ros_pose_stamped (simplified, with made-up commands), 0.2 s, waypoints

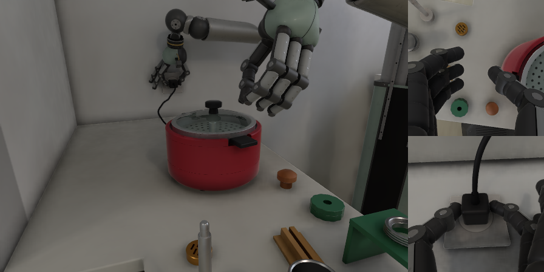R 511 -573 148, -6 -37 -93, 98 -19 1, 32, tips 0 -26 144, 23 78 145, 0 24 146, -23 83 143. L 683 109 221, 45 -7 -89, -15 -99 0, 30, tips 0 25 145, 23 -23 146, 0 -23 147, -23 -23 147. Base. Camera 950 411 300, -48 -81 -34, -86 51 -2
right_pose: {position: {x: 0.5109, y: -0.5734, z: 0.1481}, orientation: {x: 0.759, y: 0.624, z: -0.142, w: 0.124}}
right_gripper: {position: 0.0317}
right_thumb: {thumb_x: 0.0000, thumb_y: -0.0259, thumb_z: 0.1442}
right_index: {index_x: 0.0230, index_y: 0.0780, index_z: 0.1454}
right_middle: {middle_x: 0.0000, middle_y: 0.0236, middle_z: 0.1459}
right_ring: {ring_x: -0.0230, ring_y: 0.0832, ring_z: 0.1431}
left_pose: {position: {x: 0.6827, y: 0.1087, z: 0.2207}, orientation: {x: 0.969, y: -0.074, z: 0.234, w: 0.018}}
left_gripper: {position: 0.0298}
left_thumb: {thumb_x: 0.0000, thumb_y: 0.0245, thumb_z: 0.1449}
left_index: {index_x: 0.0230, index_y: -0.0232, index_z: 0.1464}
left_middle: {middle_x: 0.0000, middle_y: -0.0230, middle_z: 0.1468}
left_ring: {ring_x: -0.0230, ring_y: -0.0226, ring_z: 0.1469}
base: {forward: 0.0000, left: 0.0000, turn_left: 0.000}

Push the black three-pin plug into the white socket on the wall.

right_pose: {position: {x: 0.5117, y: -0.5687, z: 0.1572}, orientation: {x: 0.758, y: 0.624, z: -0.142, w: 0.124}}
right_gripper: {position: 0.0491}
right_thumb: {thumb_x: 0.0000, thumb_y: -0.0356, thumb_z: 0.1448}
right_index: {index_x: 0.0230, index_y: 0.0921, index_z: 0.1374}
right_middle: {middle_x: 0.0000, middle_y: 0.0316, middle_z: 0.1465}
right_ring: {ring_x: -0.0230, ring_y: 0.0951, ring_z: 0.1351}
left_pose: {position: {x: 0.6825, y: 0.1087, z: 0.2206}, orientation: {x: 0.969, y: -0.074, z: 0.234, w: 0.018}}
left_gripper: {position: 0.0302}
left_thumb: {thumb_x: 0.0000, thumb_y: 0.0247, thumb_z: 0.1449}
left_index: {index_x: 0.0230, index_y: -0.0233, index_z: 0.1464}
left_middle: {middle_x: 0.0000, middle_y: -0.0227, middle_z: 0.1467}
left_ring: {ring_x: -0.0230, ring_y: -0.0227, ring_z: 0.1468}
base: {forward: 0.0000, left: -0.0001, turn_left: -0.001}
